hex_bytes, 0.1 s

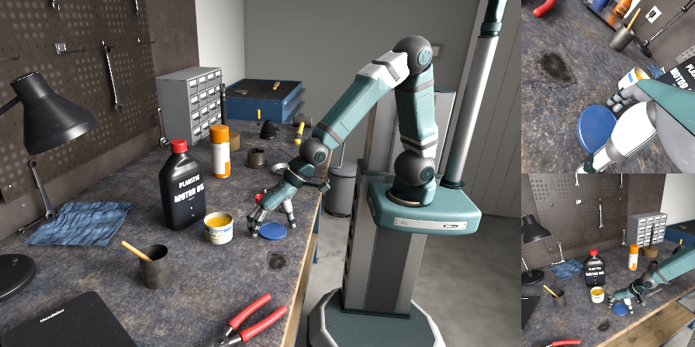R 33 528 791, -3 100 -1, -94 -3 -35, 96, tips 15 -13 123, 21 102 125, 5 99 125. Camera 1400, 0 42 91, 100 0 0

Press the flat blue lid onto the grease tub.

80080080080080080011F7FD87D81D80279D80D80178C800
